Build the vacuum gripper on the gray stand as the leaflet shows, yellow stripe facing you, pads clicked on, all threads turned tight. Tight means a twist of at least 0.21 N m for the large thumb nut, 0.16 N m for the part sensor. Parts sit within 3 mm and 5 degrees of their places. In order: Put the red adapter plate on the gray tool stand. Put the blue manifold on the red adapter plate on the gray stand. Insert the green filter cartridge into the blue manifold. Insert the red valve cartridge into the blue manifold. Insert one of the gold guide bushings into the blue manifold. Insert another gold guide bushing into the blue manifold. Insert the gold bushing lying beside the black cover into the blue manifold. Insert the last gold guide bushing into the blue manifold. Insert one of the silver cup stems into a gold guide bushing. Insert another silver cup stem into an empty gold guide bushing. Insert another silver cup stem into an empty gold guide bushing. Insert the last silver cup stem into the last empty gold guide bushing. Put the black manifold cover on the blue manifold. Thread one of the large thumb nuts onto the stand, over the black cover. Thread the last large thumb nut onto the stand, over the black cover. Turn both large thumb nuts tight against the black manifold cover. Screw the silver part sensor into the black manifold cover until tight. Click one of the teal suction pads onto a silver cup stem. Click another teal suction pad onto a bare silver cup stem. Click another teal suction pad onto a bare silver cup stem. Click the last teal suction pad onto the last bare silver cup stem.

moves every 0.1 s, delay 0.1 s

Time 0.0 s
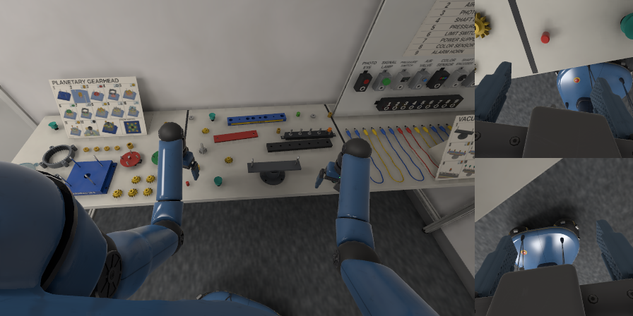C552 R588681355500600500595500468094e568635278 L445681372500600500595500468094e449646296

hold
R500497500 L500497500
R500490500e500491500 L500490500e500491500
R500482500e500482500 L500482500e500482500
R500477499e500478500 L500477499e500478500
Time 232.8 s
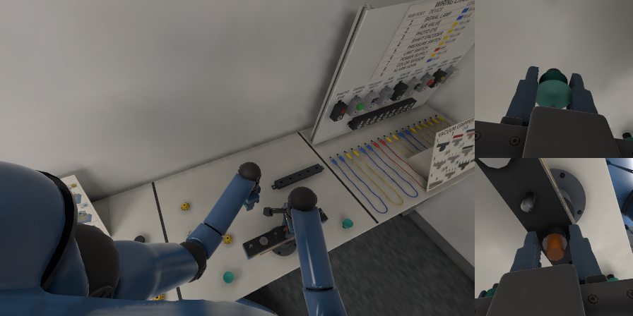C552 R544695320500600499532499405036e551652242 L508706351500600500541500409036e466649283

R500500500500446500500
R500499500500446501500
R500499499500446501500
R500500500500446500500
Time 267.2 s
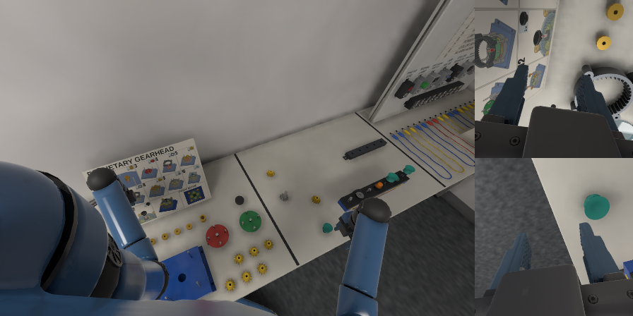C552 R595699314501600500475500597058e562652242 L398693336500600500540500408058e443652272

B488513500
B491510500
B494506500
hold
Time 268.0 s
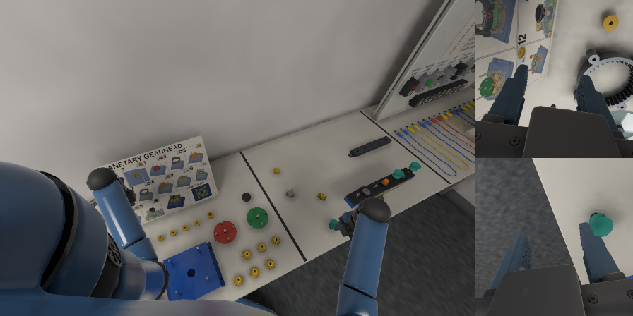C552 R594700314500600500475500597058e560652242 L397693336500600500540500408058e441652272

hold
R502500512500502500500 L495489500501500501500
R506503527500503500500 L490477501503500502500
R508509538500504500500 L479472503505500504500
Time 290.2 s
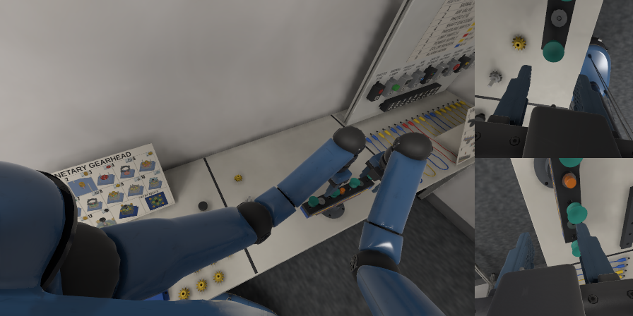C552 R612658348508598516459488590051e577636274 L570658343502600501541500409051e507623299

hold
R499500501
hold
hold
hold
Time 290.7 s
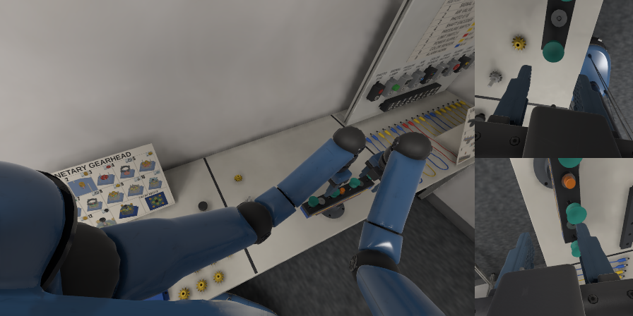C552 R612658348508598516459488590051e576636274 L570658343502600501541500409051e506623298

hold
hold
hold
hold
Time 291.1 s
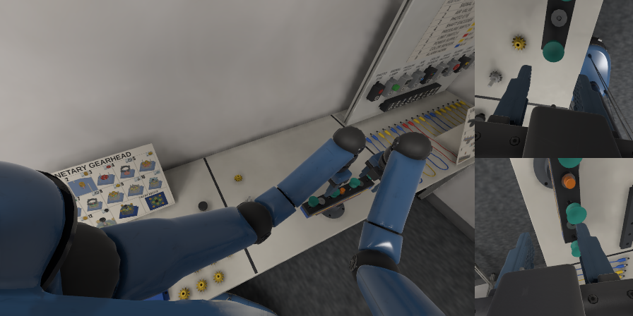C552 R612658348508598516459488590051e576636274 L570658343502600501541500409051e507623299

hold
hold
hold
hold
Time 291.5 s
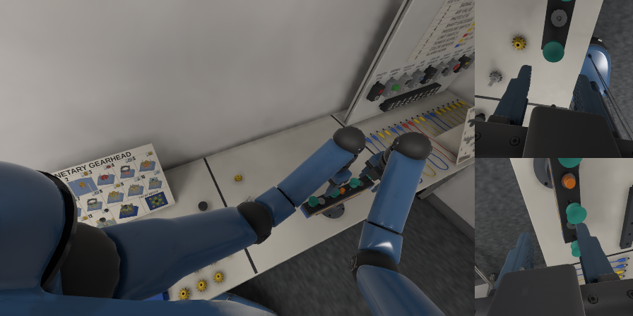C552 R612658348508598516459488590051e576636274 L570658343502600501541500409051e506623298

done
